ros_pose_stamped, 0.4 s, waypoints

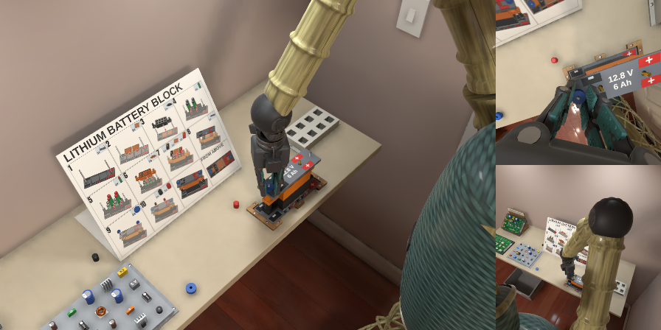R 543 -87 973, 0 -1 -100, -83 -56 1, 20. Camera 238 683 1964, 28 -60 -75, -91 -42 0
pose: {position: {x: 0.5433, y: -0.0867, z: 0.9728}, orientation: {x: 0.884, y: -0.468, z: 0.000, w: 0.003}}
gripper: {position: 0.0204}

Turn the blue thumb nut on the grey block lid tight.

pose: {position: {x: 0.5437, y: -0.0870, z: 0.9728}, orientation: {x: 0.761, y: -0.648, z: 0.001, w: 0.004}}
gripper: {position: 0.0119}
